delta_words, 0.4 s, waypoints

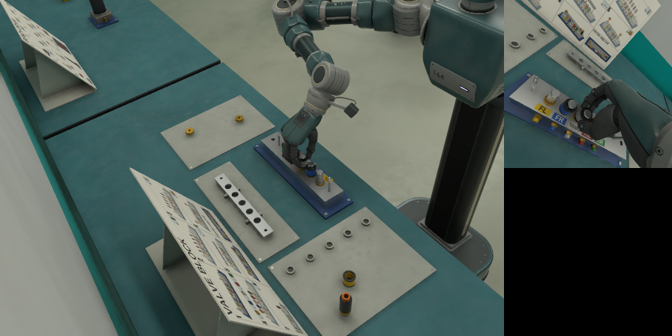R 41 860 867, 0 100 0, -84 0 -54, 20, tips 16 28 124, 24 63 125, 6 62 125, -10 43 56, -22 42 51. Base. Camera 1733, -8 71 70, 99 11 0

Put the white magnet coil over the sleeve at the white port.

R down 5 tipaway 0 close 15t501511497i500493498m500496498r499499500l500500500 B500500500
